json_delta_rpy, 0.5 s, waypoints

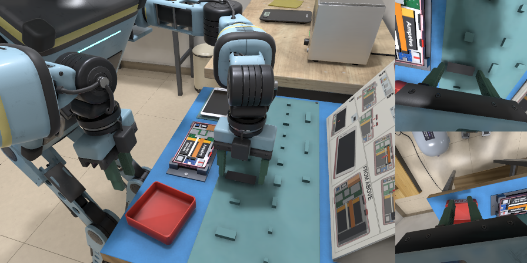R 376 -208 69, 9 2 -100, -15 99 0, 29. L 564 -63 22, -1 -1 -100, 99 13 -1, 74. Base. Camera 689 -484 468, -37 70 -61, 89 45 -4

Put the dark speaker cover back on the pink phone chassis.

{"right": {"position": {"x": -0.1, "y": 0.0, "z": 0.0}, "grip": 0.27}, "left": {"position": {"x": -0.8, "y": 0.1, "z": -3.7}, "rotation": {"roll": 0.4, "pitch": 0.1, "yaw": 0.6}, "grip": 0.52}}
